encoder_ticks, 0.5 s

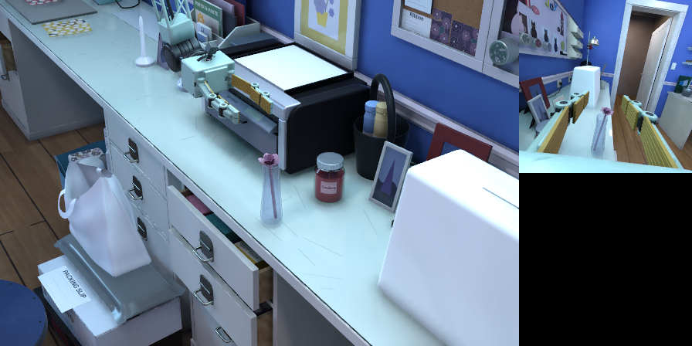R joints 22 58 112 -105 81 -10, 648 -601 1024, -10 -99 -10, -100 10 0, 84. Torso joints 178. Base. Camera -301 -1823 1763, 54 67 -51, 78 -63 -1
2301,2708,3318,850,2975,1933,84,178,0,0,2048

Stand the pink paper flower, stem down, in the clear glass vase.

2298,2707,3314,859,2979,1928,84,178,0,0,2048
